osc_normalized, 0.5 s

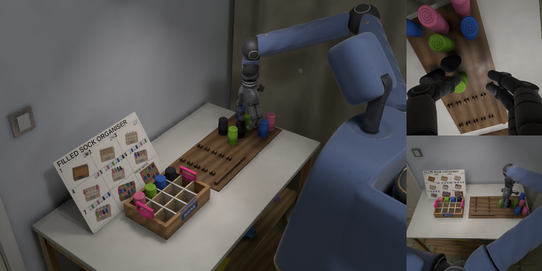R 774 -367 923, -1 0 -100, -99 17 1, 55, tips 0 -40 176, 15 38 178, -15 38 178. Base. Camera -331 873 1960, 62 -55 -56, -66 -75 0

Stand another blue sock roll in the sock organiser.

[0.002, -0.626, -0.065, 0.003, -0.009, 0.004, 0.28, 0.000, 0.000, 0.000, 0.000, 0.000, 0.000, 0.000, 0.000, 0.000, 0.000, 0.000, 0.000]
